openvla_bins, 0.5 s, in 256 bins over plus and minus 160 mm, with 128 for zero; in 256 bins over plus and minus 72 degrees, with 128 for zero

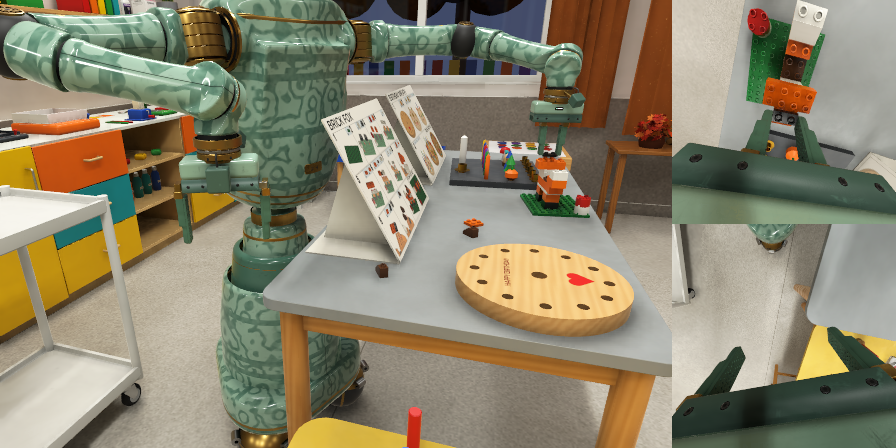R -172 13 709, 1 93 36, 99 -5 11, 110. L 546 -188 1145, 1 93 36, -98 -5 17, 31. Base. Camera 1110, -1 -94 -35

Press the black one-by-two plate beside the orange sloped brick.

128 128 128 128 128 128 255 128 128 128 128 128 128 48 128 128 128
